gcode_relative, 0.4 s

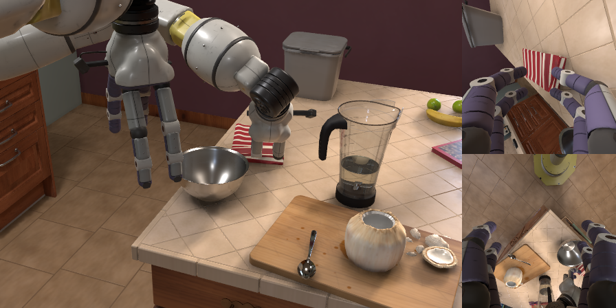R 571 -1 291, 0 0 -100, -39 92 0, 202, tips 29 -117 235, 29 116 235, -29 116 235, -29 -116 235. L 860 434 112, 4 75 -66, -4 -66 -75, 58, tips 29 42 234, 29 -42 235, -29 -42 235, -29 42 235. Camera 722 -990 816, 2 88 -48, 100 -1 2

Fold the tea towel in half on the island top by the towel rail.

T1 G91 G1 X0.0 Y0.1 Z0.0
T2 G91 G1 X0.5 Y11.8 Z5.9 A-15.4 B0.9 C-0.2 S60.2
